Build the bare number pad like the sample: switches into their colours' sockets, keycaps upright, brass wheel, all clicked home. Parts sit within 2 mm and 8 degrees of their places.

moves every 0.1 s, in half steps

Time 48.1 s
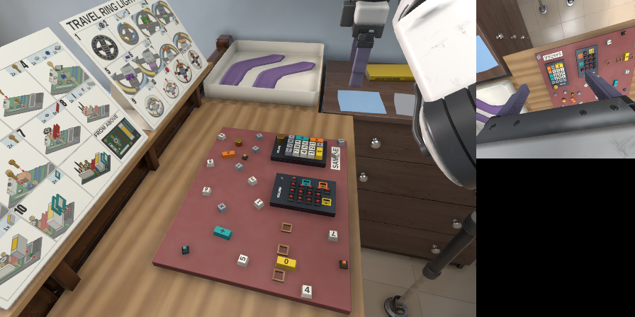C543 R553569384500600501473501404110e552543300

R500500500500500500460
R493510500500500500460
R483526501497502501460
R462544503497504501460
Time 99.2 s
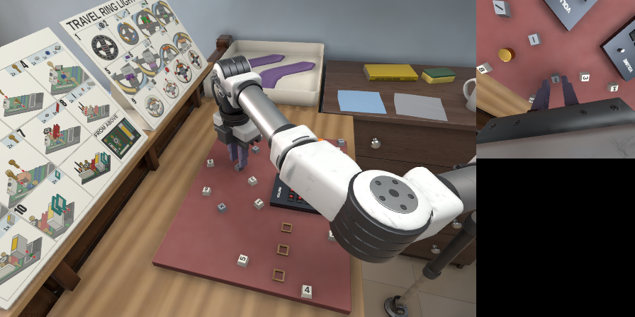C543 R492625379500600500569500428024e537578302

R500526500
R500524500
R500514500
hold
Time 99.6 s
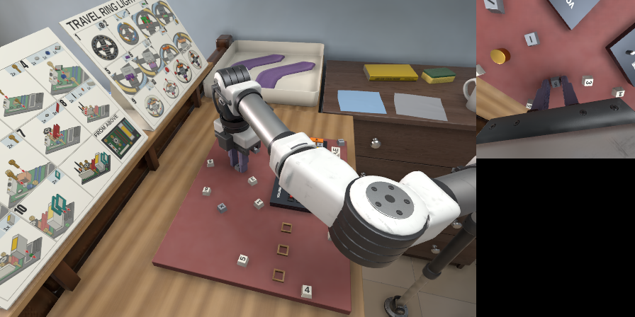C543 R492629379500600500570500428024e537580302

hold
R500500500500500500476
hold
hold
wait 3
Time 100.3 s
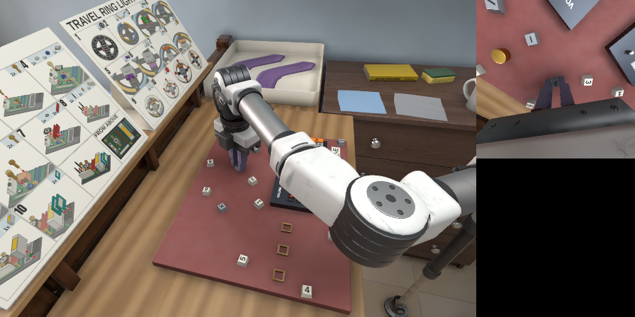C543 R492629379500600500570500428015e537580302

R502500501
R513486494500494500500
R529470486500488500500
R556462470500480500500
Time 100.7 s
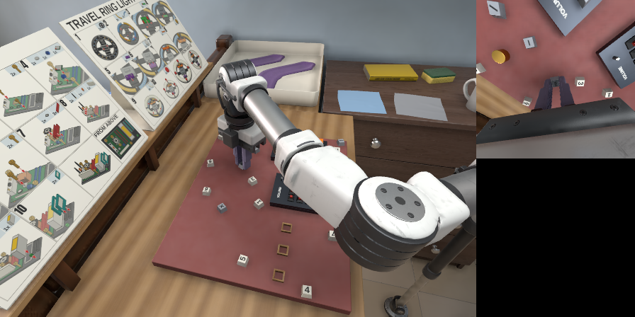C543 R496625377500600500574500432015e538578300

R583466459500474500500e534486441
R604472449500470500500e546488427
R613478443499468497500e553488425
R617482441499466497500e559488422
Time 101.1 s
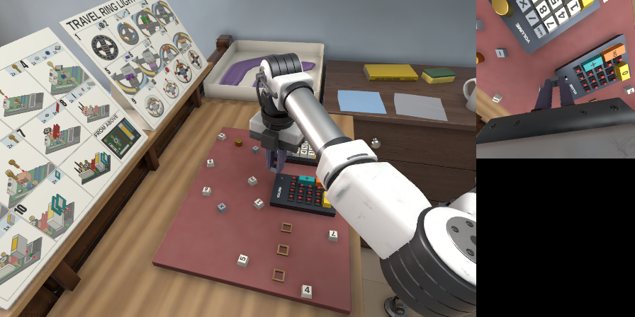C543 R517619367499600500586501450015e547575286

R617490443499466497500
R610496446501468498500
R597502452501470498500
R572508464499476497500
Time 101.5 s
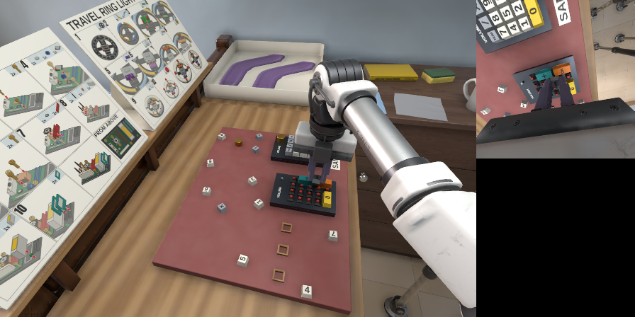C543 R538619356499600501595501470015e560574271

R546512478499482497500
R522510488
R508504496
hold
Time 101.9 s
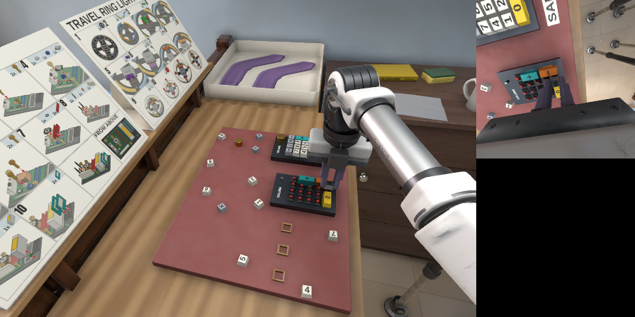C543 R542620354500600500597500475015e565574268

hold
R500504500
R501508498
R501514498
R500516500
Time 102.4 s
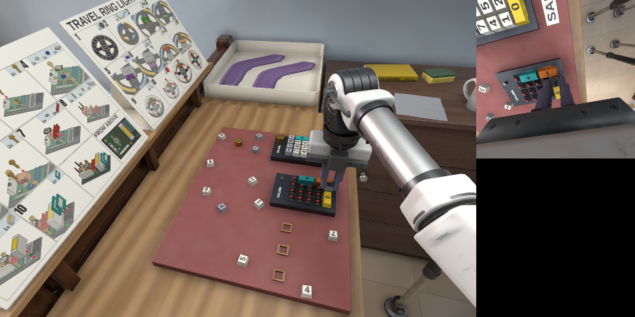C543 R542622354500600500597500475015e565575268

R498512499
hold
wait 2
R500502500500500500510
R500502500500500500509
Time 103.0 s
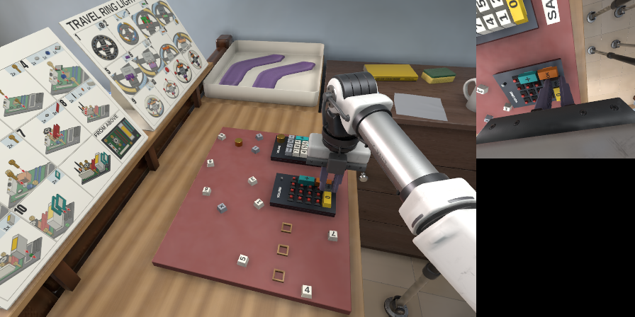C543 R542623354500600500597500475015e565576267

hold
hold
hold
hold
R503496499
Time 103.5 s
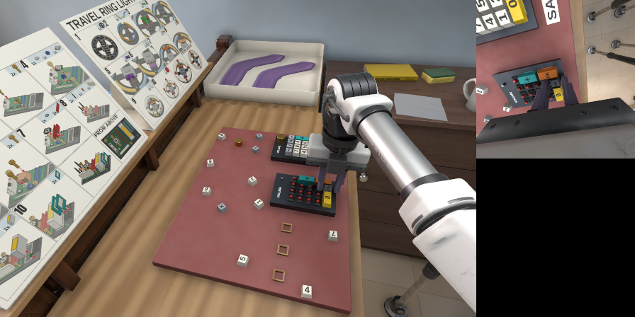C543 R542623354500600500597500475024e565576267

R503488499
R509486497
R521490494
R523498494
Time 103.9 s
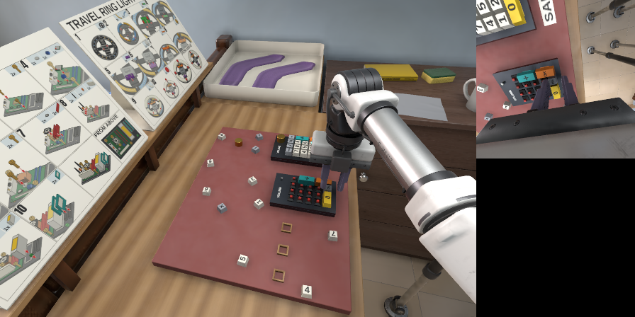C543 R544621353500600501597500475024e566575267

R514504497
R504514501
R502528501
R502530501
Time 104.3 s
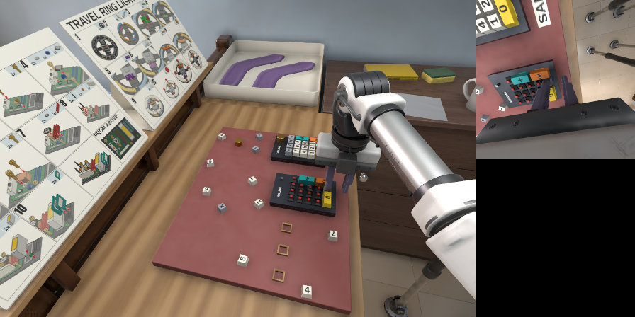C543 R546622353499600501597501476024e567575266

hold
R501528498
hold
hold
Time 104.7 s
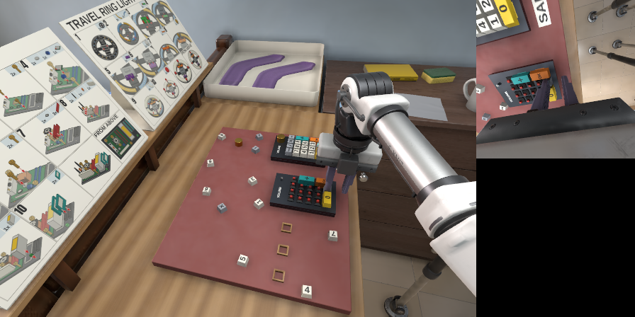C543 R546622353497600501597503476024e567575266

R502506501
R501486498497500493500
R494478487
R487480469499498497500
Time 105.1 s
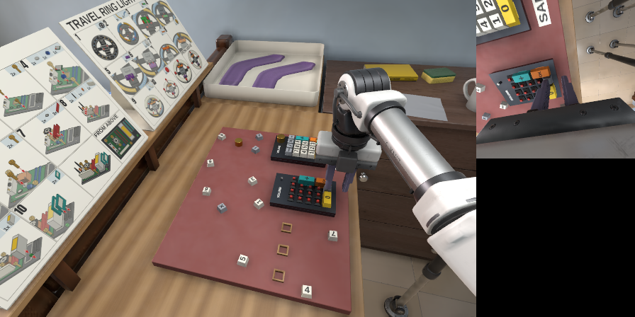C543 R545621353499600500597501475024e567574266

R472490441
R460498416500496500500e574492458
R451500393e588490455
R448502383500496500500
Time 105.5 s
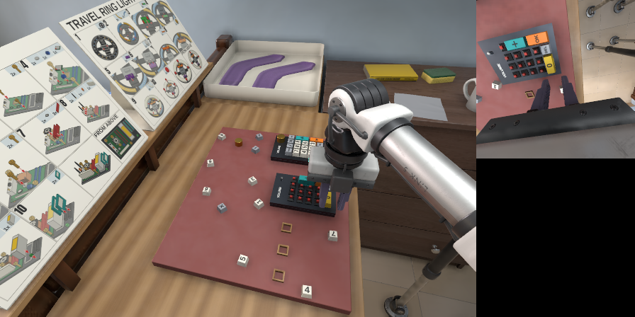C543 R538619336500600500597500478024e581574258

R446506380500496500500e575494471
R443510380e564486480
R448510386497496501500
R454514400
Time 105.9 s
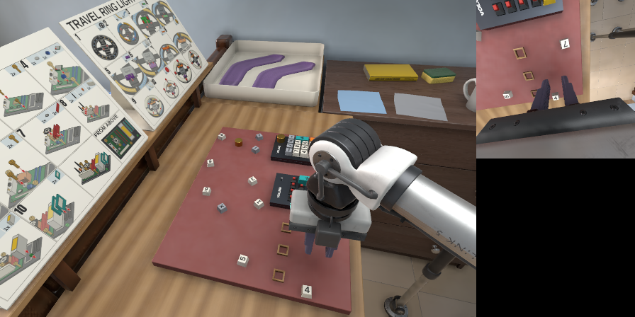C543 R527620312500600500598500480024e594574253

R465518426
R478518454499498502500
R489512481
hold
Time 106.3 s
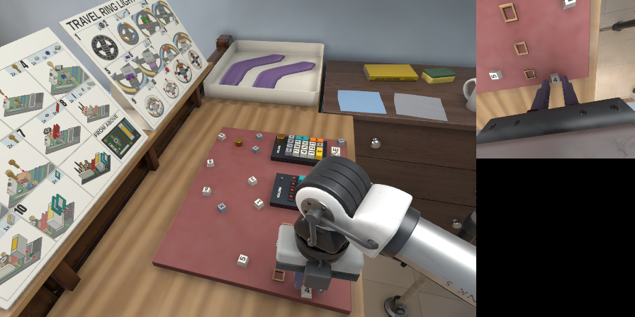C543 R522624301500600500598500481024e596577251

hold
hold
hold
R500510500500498500500
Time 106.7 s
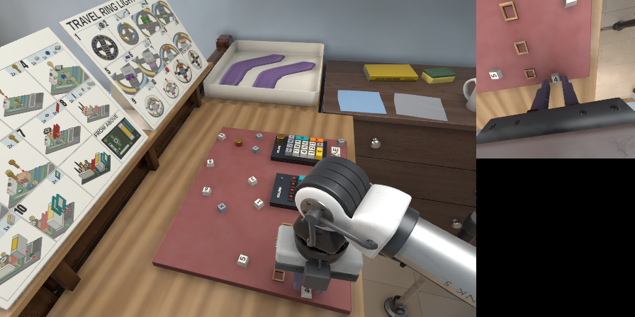C543 R522624300500600500598500482024e596577252

R500520500
R500526500
R500524500
R500514500
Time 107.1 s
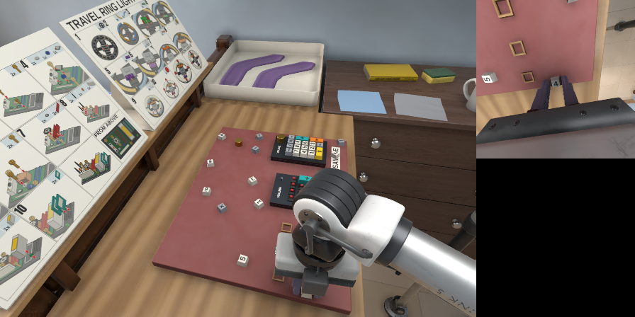C543 R522628300500600500598500482024e596579251

hold
hold
R500500500500500500476
hold
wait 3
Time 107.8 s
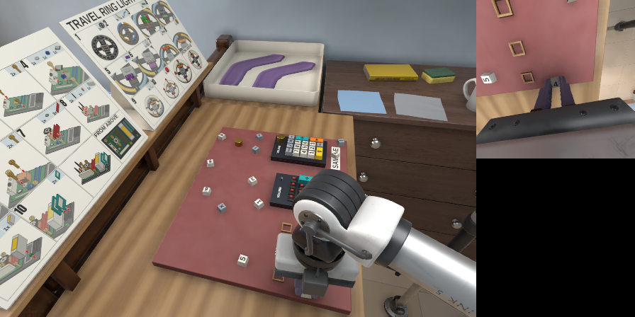C543 R522629300500600500598500482015e596579251

hold
R501500503500496500500
R503484517500478500500
R508464539500456500500
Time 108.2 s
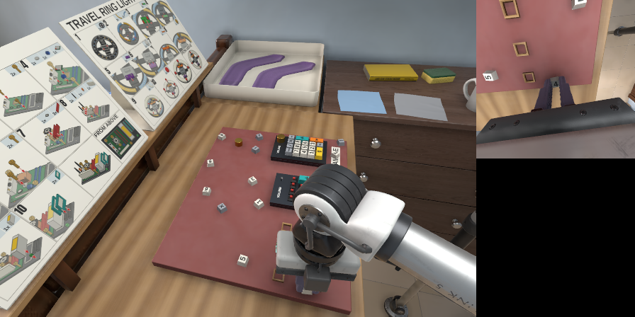C543 R522628302500600500599500488015e596578251

R512456573500428500500
R519462602500408500500
R523472621500398500500
R524480626502394501500
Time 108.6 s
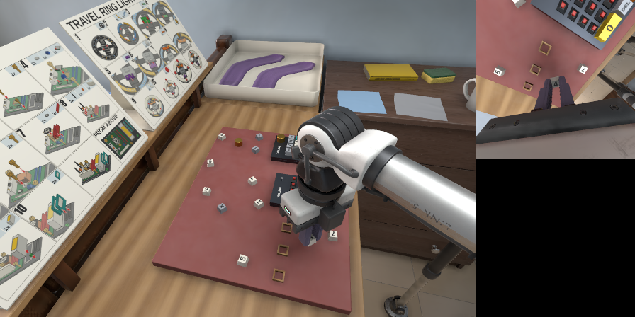C543 R526619324500600499584500554015e588567256

R523490624502394501500
R522498615502396501500
R516506588500414500500e445476540
R510512557500436500500e452516521
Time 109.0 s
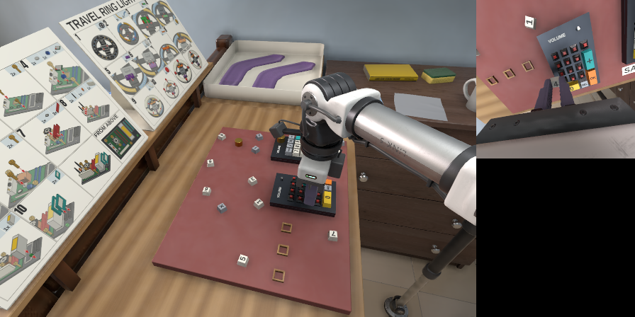C543 R530619345500600499534500594015e576556267

R506510528502466501500e471526507
Re490514501
R499500502500498500500
hold
